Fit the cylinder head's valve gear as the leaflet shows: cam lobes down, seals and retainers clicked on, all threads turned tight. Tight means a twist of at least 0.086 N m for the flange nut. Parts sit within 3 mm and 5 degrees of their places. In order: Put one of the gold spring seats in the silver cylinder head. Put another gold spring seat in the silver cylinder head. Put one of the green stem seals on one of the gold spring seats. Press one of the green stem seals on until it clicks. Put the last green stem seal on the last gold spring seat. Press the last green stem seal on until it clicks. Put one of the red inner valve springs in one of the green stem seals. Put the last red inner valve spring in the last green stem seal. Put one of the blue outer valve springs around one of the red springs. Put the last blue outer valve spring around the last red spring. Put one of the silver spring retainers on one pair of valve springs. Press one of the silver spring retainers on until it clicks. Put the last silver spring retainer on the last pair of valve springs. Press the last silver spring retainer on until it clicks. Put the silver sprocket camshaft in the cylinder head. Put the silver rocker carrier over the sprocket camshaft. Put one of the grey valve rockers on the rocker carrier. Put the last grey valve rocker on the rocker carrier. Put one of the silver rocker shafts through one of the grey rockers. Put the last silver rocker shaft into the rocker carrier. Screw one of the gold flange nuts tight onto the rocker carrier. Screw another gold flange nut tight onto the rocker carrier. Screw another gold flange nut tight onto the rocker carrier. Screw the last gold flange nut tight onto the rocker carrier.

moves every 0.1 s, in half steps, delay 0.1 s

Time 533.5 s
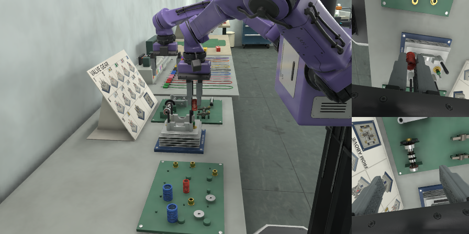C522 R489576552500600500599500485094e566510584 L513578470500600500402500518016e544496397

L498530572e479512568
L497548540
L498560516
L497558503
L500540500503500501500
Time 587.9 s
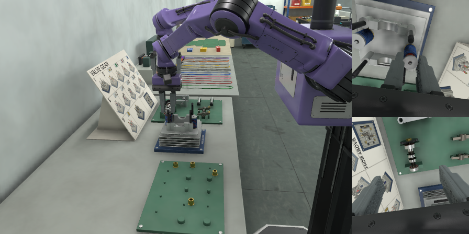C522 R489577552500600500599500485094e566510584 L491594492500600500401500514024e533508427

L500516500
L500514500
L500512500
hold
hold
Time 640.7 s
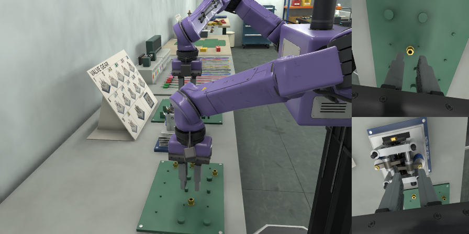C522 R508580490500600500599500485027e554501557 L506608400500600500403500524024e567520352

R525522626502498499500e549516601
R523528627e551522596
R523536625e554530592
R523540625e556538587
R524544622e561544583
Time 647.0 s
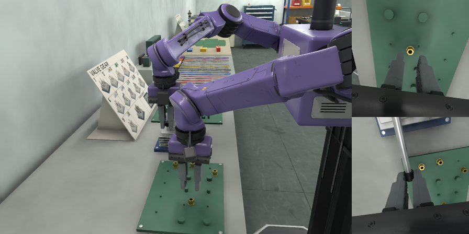C522 R491592453500600500599500486014e543520517 L506608400500600499403500524024e567520352

R501520502
hold
hold
hold
R499500503
R500500504
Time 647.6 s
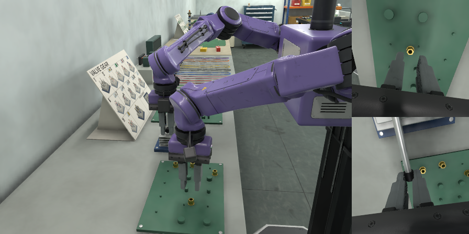C522 R491596453500600500599500486014e543522517 L506608400500600499403500524024e567520352

R501500508
R503498512500502500500
R502498514
R503500512
R501500508
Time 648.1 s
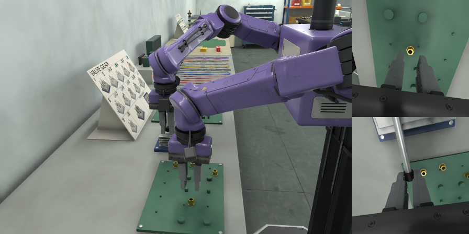C522 R491597455500600500599500485014e542521518 L506608400500600499403500524024e567520352

hold
hold
hold
R502500510502500499505
R504500520
R504498531e496490532
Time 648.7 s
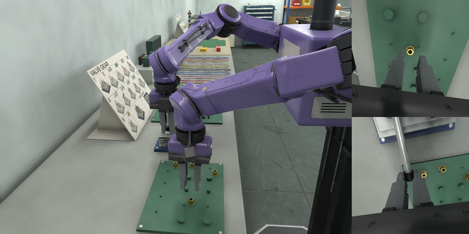C522 R491597457500600501599500485014e542520519 L506608400500600500403500524024e567520352

R504498535
R506498539
R506500541
R507500543
R507498543
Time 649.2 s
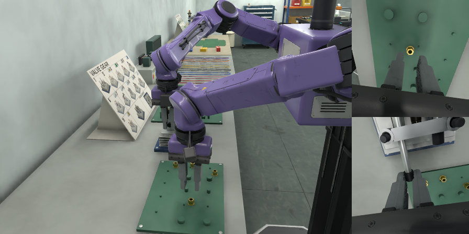C522 R492597465500600501599500485014e542517527 L506608400500600499403500524024e566520352

R506498541
R505498537
R505500533
R505500526
R504500520
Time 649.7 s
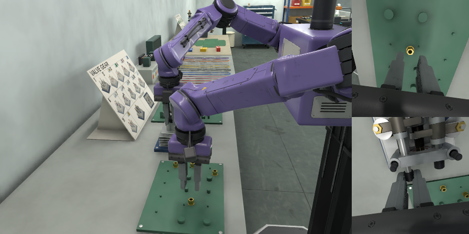C522 R494597473500600501599500485014e543514534 L506608400500600499403500524024e566520352

R502498514
hold
R500498504
hold
hold
R501500502500500500510
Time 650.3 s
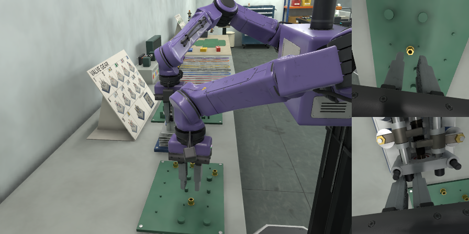C522 R494597475501600501599500485014e543513537 L506608400500600499403500524024e566520352

hold
hold
hold
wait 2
R499472498
R499442498e511480506
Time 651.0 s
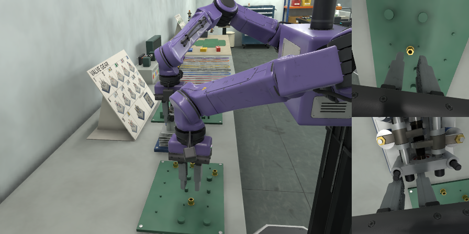C522 R494597476501600501599500485024e543513537 L506608400500600499403500524024e566520352

R503418501e516470513
R507414512
R518434538
R529458568500500500516
R538484595
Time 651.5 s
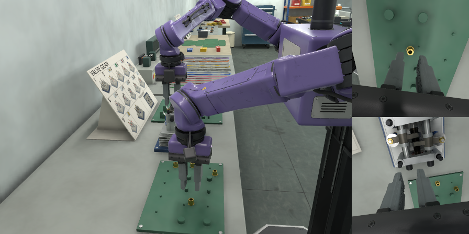C522 R496581479500600501599500485024e547507541 L506608400500600500403500524024e566520352

R544496609e540478605
R548502619
R549504620
R549504620
R550504618e563504603
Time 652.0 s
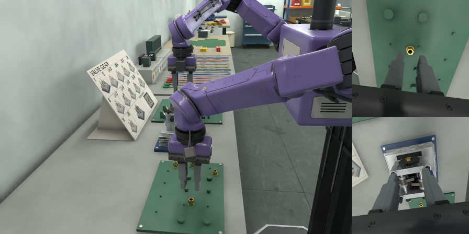C522 R505580503500600500599500485040e556501563 L506608400500600500403500524024e567520352

R550502618e569514601
R549502620
R549502620
R549502620
R551500620e590544585
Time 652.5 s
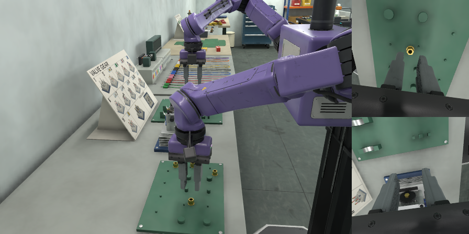C522 R516580529500600500599500485040e572504585 L506608400500600500403500524024e567520352

R550500618
R544502603
R534504586
R523504553
hold
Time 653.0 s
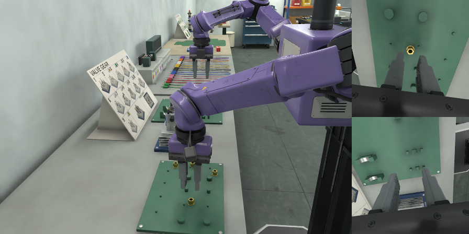C522 R526580552500600500599500485040e592514601 L506608400500600499403500524024e567520352

hold
hold
hold
L501516502500520500500
L501534502500540500500
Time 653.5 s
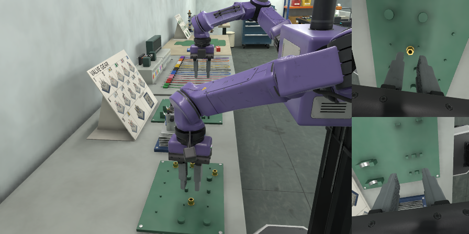C522 R526580554500600501599500485040e594516602 L506608400500600499403500525024e567520352

L501550502502546499500
L500552500502540499500
L500542500501526502500
L502530499
L500518500
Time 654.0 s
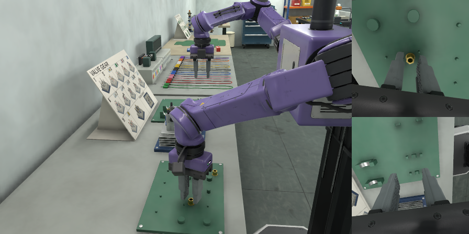C522 R526580554500600501599500485040e594516602 L506617400500600500414500551024e563523352

L500508500500500500500
hold
hold
hold
L500498500500500500483
hold
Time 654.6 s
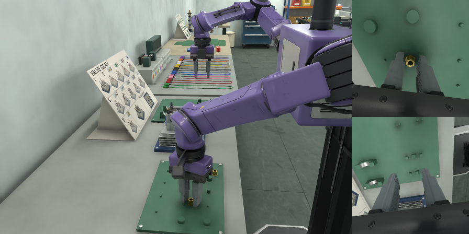C522 R526580554500600501599500485040e594516602 L506619400500600500414500551024e563524353

L500500500
hold
hold
hold
L500470500e514502492
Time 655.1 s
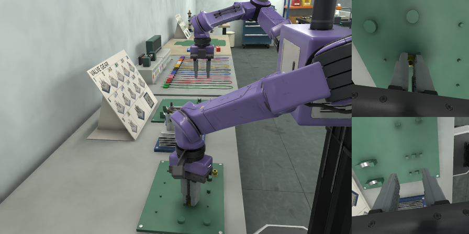C522 R526580554500600501599500485040e594516602 L506619400500600500414500551012e563524353

L501442502
L501416513500494500500
L504412524500482500500
L503424544500450500500
L503442559499416498500e479428544
